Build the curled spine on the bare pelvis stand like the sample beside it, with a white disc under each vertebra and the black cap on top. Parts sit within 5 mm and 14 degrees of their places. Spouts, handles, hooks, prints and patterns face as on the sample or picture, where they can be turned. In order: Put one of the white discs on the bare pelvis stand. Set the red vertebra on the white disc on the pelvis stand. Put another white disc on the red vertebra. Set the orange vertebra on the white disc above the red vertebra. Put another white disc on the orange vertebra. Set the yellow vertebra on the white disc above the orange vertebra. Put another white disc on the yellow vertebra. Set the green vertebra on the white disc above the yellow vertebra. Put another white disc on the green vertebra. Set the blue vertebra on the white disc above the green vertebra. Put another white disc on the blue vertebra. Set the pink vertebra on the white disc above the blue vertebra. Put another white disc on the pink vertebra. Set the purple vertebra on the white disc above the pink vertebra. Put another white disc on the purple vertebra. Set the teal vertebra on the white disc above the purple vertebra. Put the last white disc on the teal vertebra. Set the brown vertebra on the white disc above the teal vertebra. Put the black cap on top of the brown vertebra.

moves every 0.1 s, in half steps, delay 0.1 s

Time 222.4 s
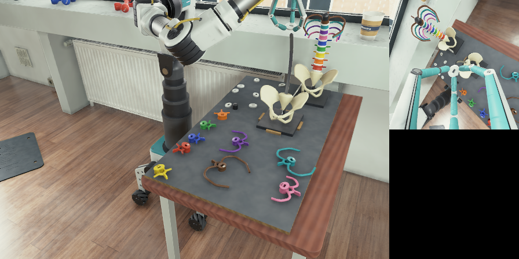C534 R579574517527585546462553424026t500481700i517511700m483509699e493569470

hold
R502504506
hold
hold
R498500504502500499500
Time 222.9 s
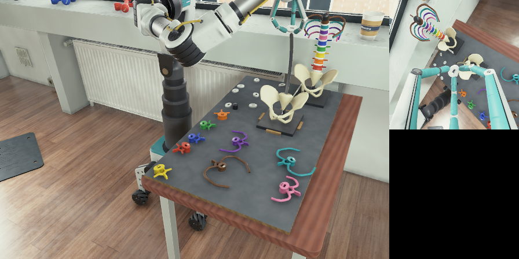C534 R580576518527584546463553424026t500481700i517511700m483509699e493570470

R497506502504502499500
R496510505
R499512506503502500500
R502510509
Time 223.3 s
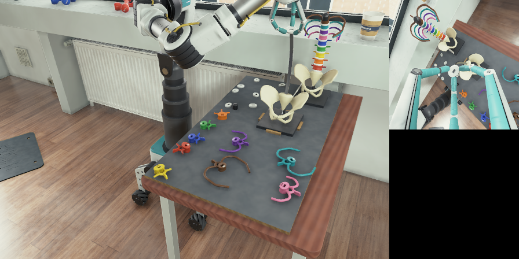C534 R580577519528583547462555425026t500481700i517511700m483509699e492572469

R503510510i495495498m504499499
R503510510
R503510510
R503510510
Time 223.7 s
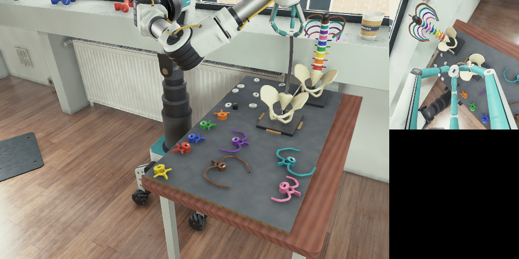C534 R581580520528583548462555426026t500481700i518510700m484510699e492573469

R503510510
R503508510
hold
hold
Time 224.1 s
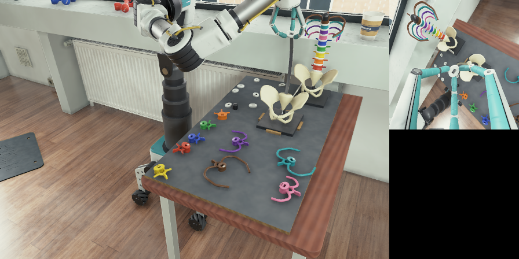C534 R581582521528583548462555426026t500481700i518510700m484510699e492574469

Ri495496498m503497499
hold
hold
hold
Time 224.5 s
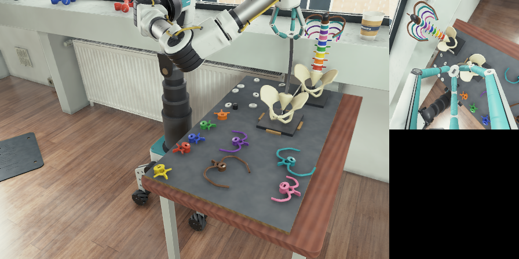C534 R581582521528583548462555426026t500481700i518511700m484510699e492574470

hold
hold
R499496506
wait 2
R503506508497500502500
R507516512494500505500
R510530520488500507500
R515538527484500509500
